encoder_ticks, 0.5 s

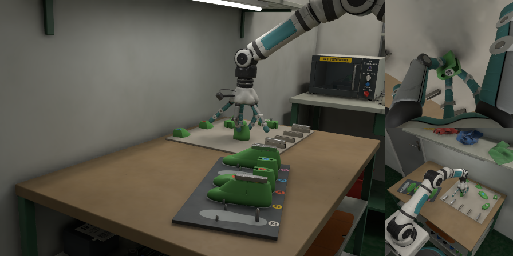R joints -1 59 65 0 55 92, 741 13 55, 0 0 -100, -3 -100 0, 35, tips 0 -24 147, 112 -36 130, 16 22 147, -14 20 147, -113 -37 129. Torso joints 743. Base. Camera 135 1314 385, 52 -82 -23, -84 -54 3
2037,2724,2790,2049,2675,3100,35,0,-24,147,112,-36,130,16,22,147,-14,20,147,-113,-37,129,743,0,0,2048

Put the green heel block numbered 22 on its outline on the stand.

2036,2724,2791,2049,2675,3100,16,0,-14,142,106,-34,135,10,13,144,-9,11,143,-106,-34,135,743,0,0,2048
